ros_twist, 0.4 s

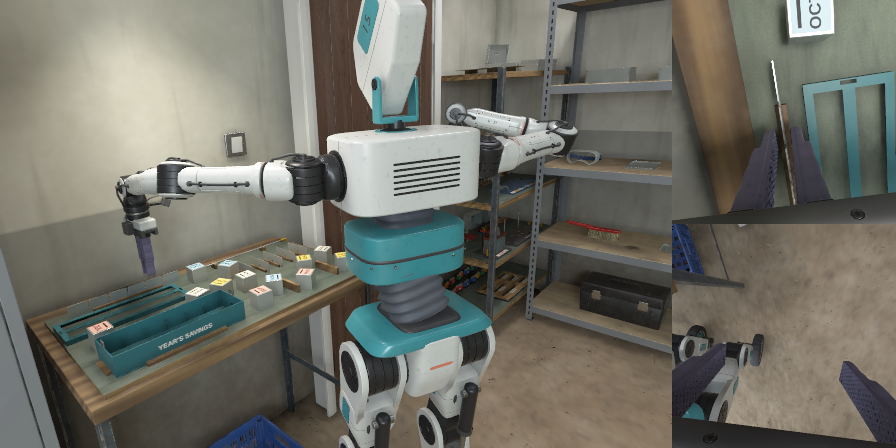R 288 -330 219, 0 1 -100, 0 -100 -1, 128. L 494 614 80, 0 0 -100, -92 -40 0, 16. Base. Camera -864 523 566, 89 -34 -29, -37 -93 -6

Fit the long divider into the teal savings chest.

right_twist: {linear: {x: -0.001, y: -0.001, z: 0.000}, angular: {x: 0.00, y: 0.00, z: 0.00}}
right_gripper: {position: 0.128}
left_twist: {linear: {x: 0.000, y: 0.000, z: -0.023}, angular: {x: 0.00, y: 0.00, z: 0.00}}
left_gripper: {position: 0.016}
cmd_vel: {linear: {x: 0.000, y: 0.000}, angular: {z: 0.000}}
